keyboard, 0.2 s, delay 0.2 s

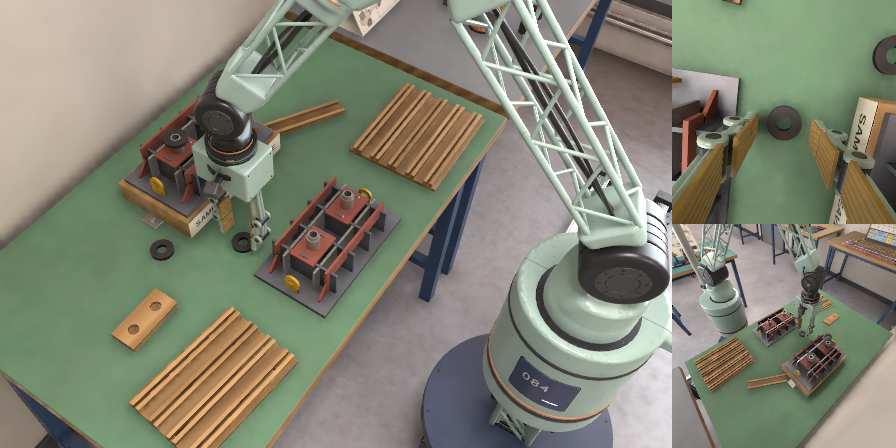R -150 1133 839, 0 100 0, -84 0 54, 66. Base. Camera 2001, 3 80 60, 100 -3 0

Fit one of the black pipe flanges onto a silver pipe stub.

> f10
